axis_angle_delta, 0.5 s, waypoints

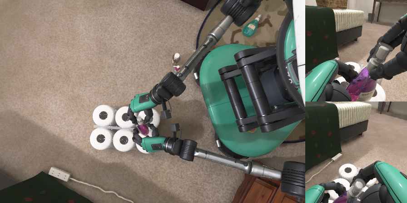R 541 -20 401, 18 48 -86, 94 -35 0, 17, tips 15 29 124, 23 61 125, 6 61 125, -10 43 56, -22 42 51. L 544 8 328, 18 -64 -74, -98 -15 -12, 38, tips 15 -19 124, 24 -71 125, 6 -71 125, -10 -41 64, -21 -39 58. Camera 506 34 1191, -4 -14 -99, -96 28 0

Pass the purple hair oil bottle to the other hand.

right position: 0.0 0.0 0.1; rotation: 0.94 -0.21 -0.27 0.1; gripper: 1.9; thumb: 0.0 -0.1 0.0; index: 0.0 0.1 0.0; middle: 0.0 0.2 0.0; ring: 0.0 0.0 0.0; little: 0.1 -0.1 0.1
left position: 0.0 0.0 0.0; gripper: 2.3; thumb: 0.2 -2.7 -0.7; index: -0.1 1.5 -0.3; middle: 0.0 1.5 -0.4; ring: 0.0 0.0 -0.6; little: 0.1 0.0 -0.4
